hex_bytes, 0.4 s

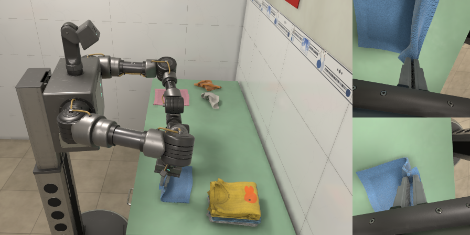R -25 972 1001, -19 98 2, -98 -19 7, 8. L -9 970 1204, -10 99 0, -99 -10 7, 3. Base. Camera 1838, 2 53 85, 100 -3 0

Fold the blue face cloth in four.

80A68F7FF756813809F3780D68B81D79C7FE7FAFFF800800800
